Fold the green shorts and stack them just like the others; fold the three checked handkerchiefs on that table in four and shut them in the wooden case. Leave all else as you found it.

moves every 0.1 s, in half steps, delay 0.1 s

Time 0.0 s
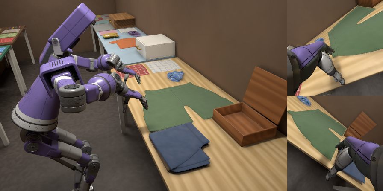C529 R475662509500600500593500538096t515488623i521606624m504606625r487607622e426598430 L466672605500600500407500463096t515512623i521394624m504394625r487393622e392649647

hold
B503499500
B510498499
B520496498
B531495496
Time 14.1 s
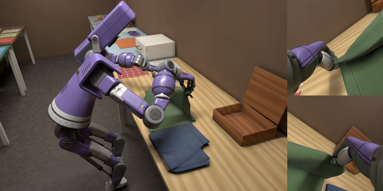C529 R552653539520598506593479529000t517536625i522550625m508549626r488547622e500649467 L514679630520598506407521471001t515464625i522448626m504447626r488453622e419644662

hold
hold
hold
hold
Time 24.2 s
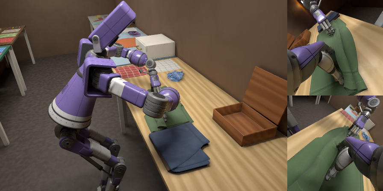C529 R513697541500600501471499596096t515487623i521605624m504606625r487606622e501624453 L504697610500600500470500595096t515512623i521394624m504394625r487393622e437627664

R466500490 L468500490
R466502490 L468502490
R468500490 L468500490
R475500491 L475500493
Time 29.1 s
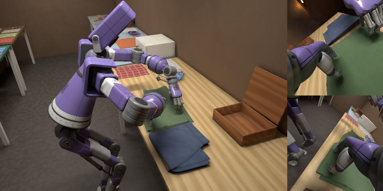C529 R494693522500600501470499596058t515511624i521583626m504583625r487584622e482618435 L537690551499600499470500595056t515489624i521418625m504417625r487416621e480629622

R505502489 L537512425
R503502492 L528514438
R503502494 L520510453
L509506479
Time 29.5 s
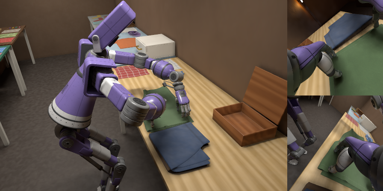C529 R495694520500600501470499596058t515511624i521583626m504583625r487584622e481618434 L544693536499600500470500595058t515490625i521417625m504417625r487416621e485632606

hold
L500500500
hold
L500500500
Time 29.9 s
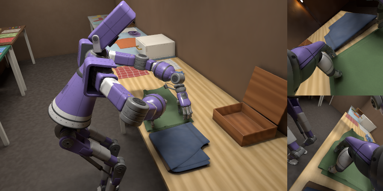C529 R496694520500600501470499596058t515511624i521583626m504583625r487584622e481618434 L545693535500600500470500595058t515490625i521417625m504417625r487416621e485632605

R500504502 L500504502
R500506502 L500508502
R501510504 L499512504
R501514504 L499514504
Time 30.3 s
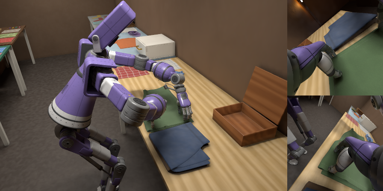C529 R496695520500600501470499596058t515511624i521583626m504583625r487584622e482618434 L545695535500600500470500595058t515490625i521417625m504417625r487416621e485633606

R501514504 L499516504
R499514504 L498516502
R499512504 L500514502
R501508504 L500510502
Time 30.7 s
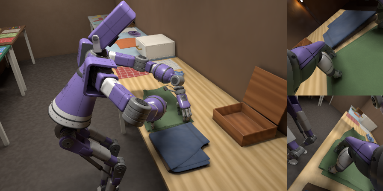C529 R496698521500600501471499596058t515510624i521583626m504583625r487584622e483619436 L544698536500600499470501595058t515489625i521417625m504417625r487416621e484635605

hold
Ri500501500m499501500
Rt500502500m499502500
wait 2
Ri500502500m500502501
Rt500505500i500496500m500496501r500496500 Lt500496500i500505500m500504500r500505500
R500504502r500495500 L499506504t500495500m500505500
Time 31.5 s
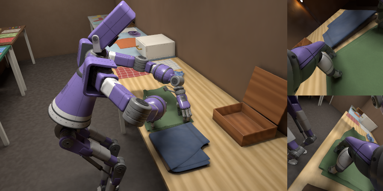C529 R496698521500600500470499596058t515509624i521582626m504582625r487583622e484619436 L544698536500600499470501595057t515489625i521417625m504417625r487417621e484635605

R499504506t500505500i500495500m500495500 L499506508i500505500r500505500
R499504506t500505500i500495500m500495500r500495500 L497504508t500496500i500505500m500505500r500505500
R499504504t500505500i500495500m500495500r500494500 L497504506t500496500i500505500m500505500r500505500
R499504504i500494500m500495500 L499506508t500496500i500505500m500505500r500505500
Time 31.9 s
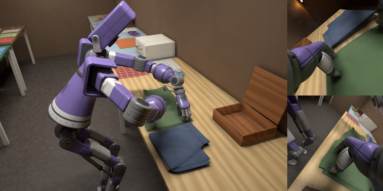C529 R495698522500600501471499596049t515513624i521576626m504576625r487576622e484620436 L544698537500600499470501595047t515485625i521423625m504423625r487424622e484635607

R499504506t500505500i500494500m500495500r500494499 L499504508t500496500i500505500m500505500r500505500
R499504506t500505500i500494500m500495500r500494499 L497504508t500495500i500505500m500505500r500505500
R499504506t500505500i500494500m500495500r500494500 L497506508t500495500i500505500m500505500r500505500
R499504504t500506500i500494500m500495500r500495500 L497504508t500495500i500505500m500505500r500505500e501496508
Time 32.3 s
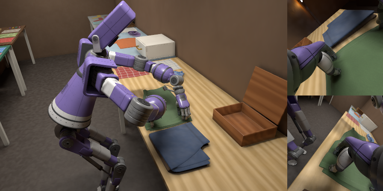C529 R495698524500600501470499596040t515515625i521570626m504571625r487569621e485620437 L544698538500600499470501595037t515480625i521428626m504428625r487430622e483635608

R499504504t500506500i500493500m500495500r500495500 L499504508t500495500i500506500m500505500r500505500e503494506
R499504504t500506500i500493500m500495500r500495500 L499504508t500495500i500506500m500505500r500505500
R499504506t500507500i500493499m500495500r500495500 L499504508t500495500i500506500m500505500r500505500
R499504506t501507500i500492499m500495500r500495500 L497504508t500494500i500506500m500505500r500505500
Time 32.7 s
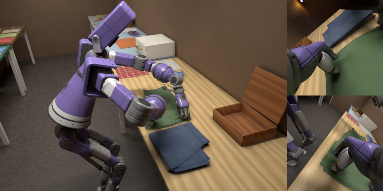C529 R495698525500600501471499596030t514519625i521563626m504565625r487563622e486621438 L543698539500600499470501595026t515475625i521434626m504434625r487436622e483634610

R499504504t501507499i500493499m500495500r500495500 L497504508t500494500i500507500m500505500r500505500
R497504504t501508500m500495500r500495500 L499504508t500494500i500507500m500505500r500505500
R497504506t501507500i500495500m500495500r500495500 L499504508t500494499i500508499m500505500r500505500
R499504506t500506500i500495500m500495500r500495500 L497506508t500493499i500509499m500505500r500505500
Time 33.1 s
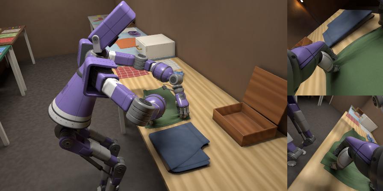C529 R494698526500600501471499596017t515525625i521556625m504559625r487557622e487621438 L543698541500600499470501595015t515470625i521440626m504439626r487442622e483634611

R499504504t500508499i500495500m500495500r500495500 L497506508t500493500i500508499m500506500r500505500
Rt500509499i500494499m500495500r500495500 Lt500494500i500508499m500505500r500506500
R500504500500500500500i500494499m500495500r500495500 Lt500498500i500503499m500506500r500506500
Rt501503500i500494499m500495500r500495500 Lt500498499m500507499r500506499
